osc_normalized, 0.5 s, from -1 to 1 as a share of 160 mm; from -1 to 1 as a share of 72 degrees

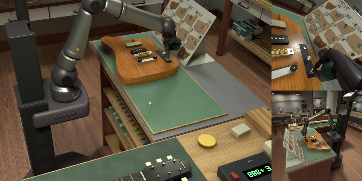R 599 37 949, 1 0 -100, 71 71 1, 0, tips 14 38 124, 17 48 124, 6 44 68, -10 41 60, -21 40 55. Base. Camera -184 -1321 1831, 33 74 -58, 92 -39 2

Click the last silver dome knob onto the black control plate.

[-0.001, -0.002, -0.011, 0.000, 0.000, 0.000, 1.00, -0.011, -0.079, 0.043, -0.021, 0.076, 0.044, 0.000, 0.002, -0.005, 0.004, 0.005, -0.003, -0.006, 0.008, -0.008, 0.000, 0.000, 0.000]
